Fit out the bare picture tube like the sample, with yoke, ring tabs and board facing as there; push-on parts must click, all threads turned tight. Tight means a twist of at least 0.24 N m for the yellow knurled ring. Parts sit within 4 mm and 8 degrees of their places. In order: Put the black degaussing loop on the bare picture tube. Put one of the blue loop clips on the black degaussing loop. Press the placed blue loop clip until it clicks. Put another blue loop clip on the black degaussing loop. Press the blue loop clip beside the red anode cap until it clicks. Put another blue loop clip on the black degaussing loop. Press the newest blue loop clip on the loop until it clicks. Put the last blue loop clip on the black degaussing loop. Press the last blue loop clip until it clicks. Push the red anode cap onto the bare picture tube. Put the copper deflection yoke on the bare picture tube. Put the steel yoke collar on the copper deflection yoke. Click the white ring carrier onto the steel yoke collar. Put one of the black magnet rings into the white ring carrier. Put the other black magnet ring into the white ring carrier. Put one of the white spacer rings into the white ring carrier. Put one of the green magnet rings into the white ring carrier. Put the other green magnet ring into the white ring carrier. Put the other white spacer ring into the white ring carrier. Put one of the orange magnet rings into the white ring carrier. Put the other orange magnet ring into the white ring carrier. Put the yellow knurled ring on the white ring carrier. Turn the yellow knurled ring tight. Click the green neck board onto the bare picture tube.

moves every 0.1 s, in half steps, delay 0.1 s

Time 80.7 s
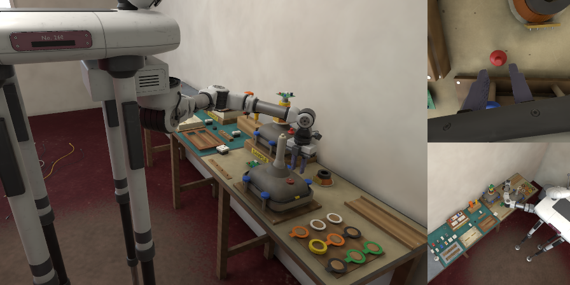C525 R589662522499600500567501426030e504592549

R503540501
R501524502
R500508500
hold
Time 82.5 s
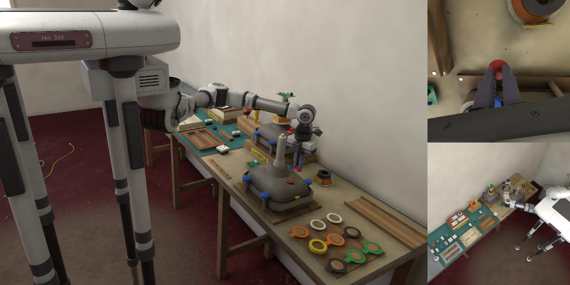C525 R589654522500600500567500426012e504588550

R503402435501482502500e526458484
R501426406500474500500e535468477
R491448389500468500500e534470475
R473458386501464502500e527478479
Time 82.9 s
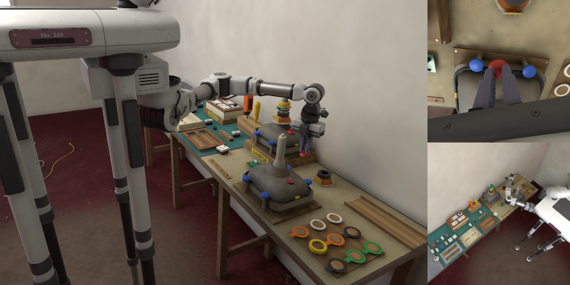C525 R590633509500600500576500435012e508577547

R447460394498462501500e513474487
R425468407498464501500e497476499
R419496425498468501500e490492506
R428526443500474500500e491508508
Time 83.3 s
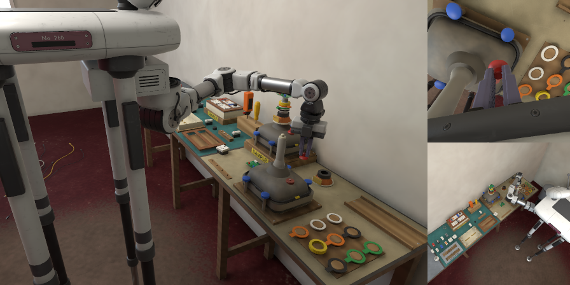C525 R582625489500600500589500455012e511572545

R454546467499484503500
R483546487499492503500
R496530498
R500512500
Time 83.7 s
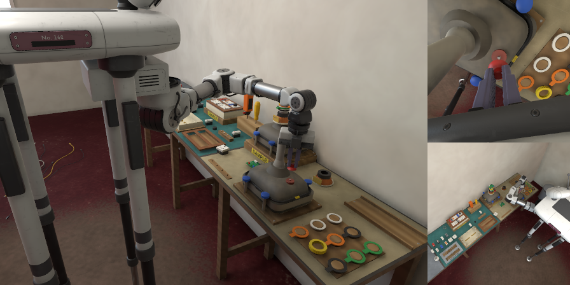C525 R570632478499600500595501470012e511574546

hold
hold
R501514502
R502526503499500498500
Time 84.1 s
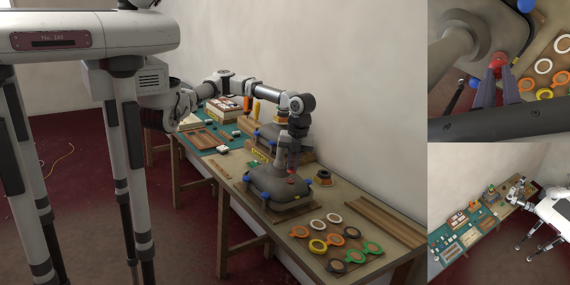C525 R570633478499600500595501470012e511575546

R501532502
R500532500
R502526499
R500520500
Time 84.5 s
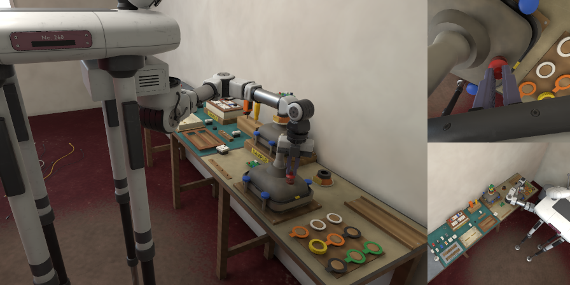C525 R570639478500600500595500470012e510578546

R500518500
R500516500
hold
R501508502
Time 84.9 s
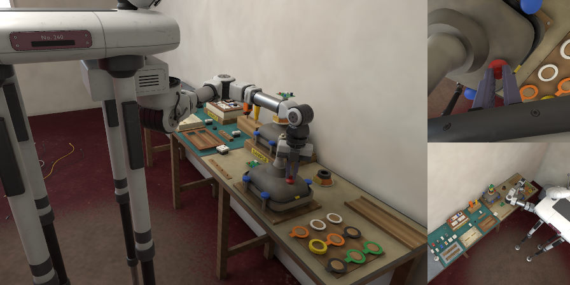C525 R570643478500600500595500470012e510580546

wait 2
R501514502
R500520500
R500528500
R500536500
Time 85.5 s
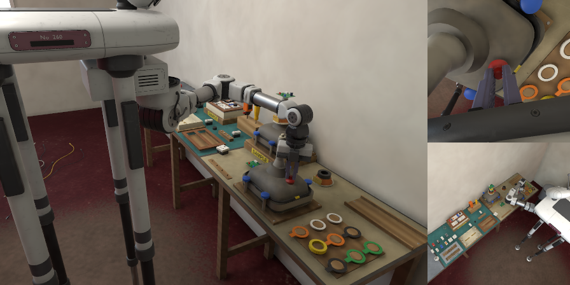C525 R570643478501600500595499470012e510580546

R500536500499500503500
R500536500
hold
R500532500
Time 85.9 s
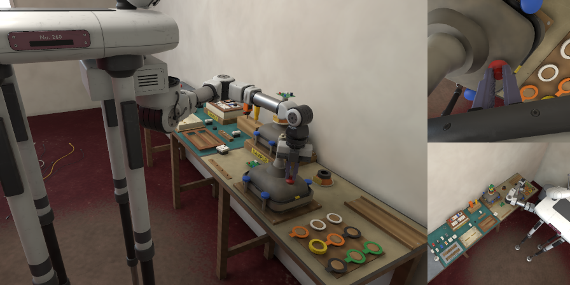C525 R570643478500600500595499470012e511580546

R500522500
R500510500
R500500500
R500492500
R500490500
